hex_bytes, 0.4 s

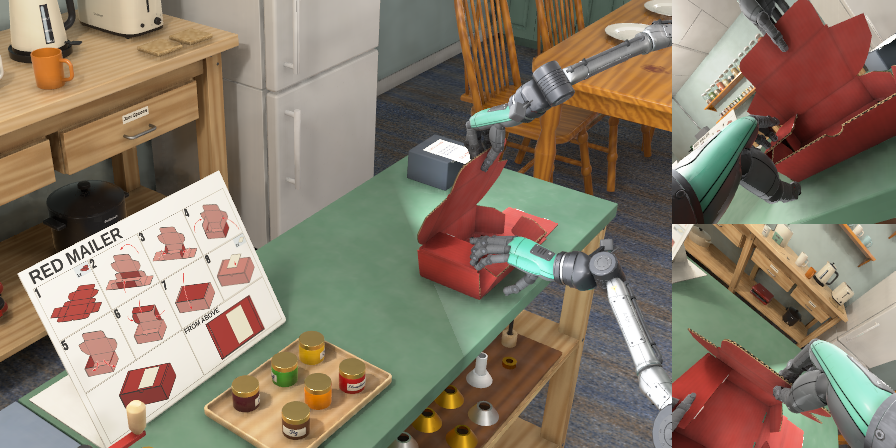R 288 767 1554, -6 100 5, -82 -8 56, 0, tips 15 37 124, 21 50 125, 4 50 125, -12 49 120, -27 50 109. L 315 928 1412, -53 77 34, 66 63 -41, 86, tips 13 -9 124, 22 -122 117, 4 -99 124, -13 -91 121, -27 -82 109. Base. Camera 1805, 1 50 86, 100 -1 0

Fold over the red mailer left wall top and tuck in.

7F88EC7E480381883CFFF8008008008008008008008008008008008008008008007E47B87E58008008001CF800800800800800800800800800800800800800800800800800800
